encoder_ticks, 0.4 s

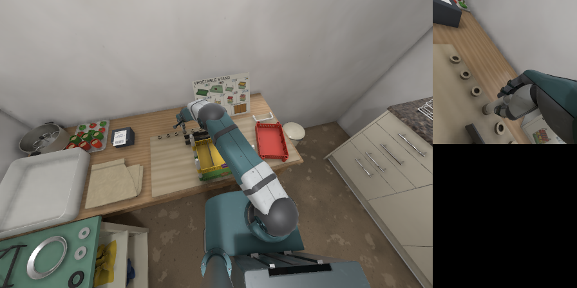R joints -29 70 66 8 0, 684 360 88, 0 0 -100, 88 48 0, 17, tips 15 30 125, 24 61 126, 7 62 125. Torso joints 778. Base. Head -4 58. Camera 9 169 895, 53 -3 -84, -6 -100 0
1721,2844,2794,2135,2047,17,15,30,125,24,61,126,7,62,125,778,0,0,2048,2007,2704

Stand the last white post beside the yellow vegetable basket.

1721,2824,2808,2140,2047,0,17,46,119,22,53,123,6,56,123,778,0,0,2048,2007,2704
